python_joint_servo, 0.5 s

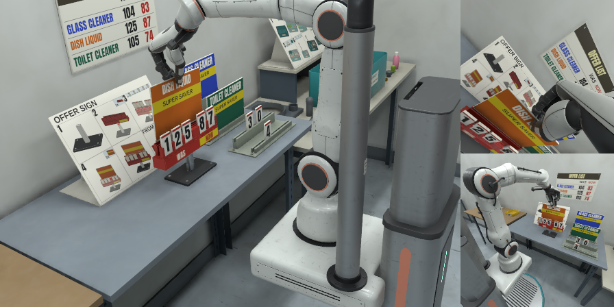R joints 5 -11 105 -29 49 -17, 599 -96 1163, 9 -31 -95, 100 1 9, 0, tips 21 56 177, 33 76 178, 9 77 178, -14 61 79, -31 59 72. Torso joints 452. Base. Camera -358 980 1626, 52 -72 -46, -83 -55 -7
arm.servo_j([0.096, -0.186, 1.831, -0.499, 0.860, -0.292])
arm.gripper.move(0.000)
arm.move_thumb(0.021, 0.056, 0.177)
arm.move_index(0.033, 0.076, 0.178)
arm.move_middle(0.009, 0.077, 0.178)
arm.move_ring(-0.014, 0.061, 0.079)
arm.move_little(-0.031, 0.059, 0.072)
torso.move(0.452)
base.move(0.000, 0.000, 0.000)

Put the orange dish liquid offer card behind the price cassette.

arm.servo_j([0.098, -0.183, 1.851, -0.506, 0.822, -0.258])
arm.move_thumb(0.023, 0.073, 0.171)
arm.move_index(0.032, 0.067, 0.175)
arm.move_middle(0.008, 0.069, 0.174)
arm.move_ring(-0.014, 0.062, 0.079)
